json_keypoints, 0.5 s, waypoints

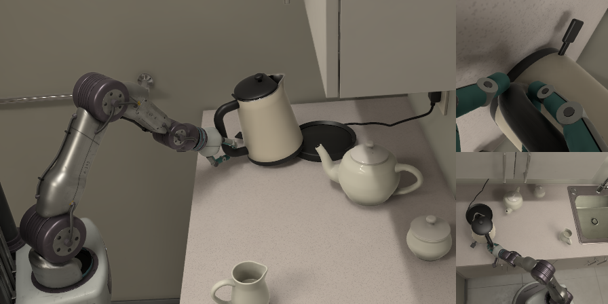R 516 264 54, 70 40 -59, 51 29 81, 11, tips 0 -27 121, 3 2 126, -5 3 126. Camera 206 -1058 913, 19 82 -54, 96 -28 -9
{"arm": {"points": [431.9, 215.8, 124.3, 508.0, 259.6, 41.0, 523.9, 268.7, 66.2], "thumb": [0.0, -26.9, 120.8], "index": [3.1, 1.8, 126.1], "middle": [-5.4, 3.1, 125.6]}}

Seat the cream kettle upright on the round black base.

{"arm": {"points": [423.0, 216.5, 125.1, 497.3, 260.7, 40.4, 513.7, 270.1, 65.6], "thumb": [0.0, -19.5, 118.3], "index": [-8.2, -4.8, 119.2], "middle": [7.0, -4.1, 118.2]}}
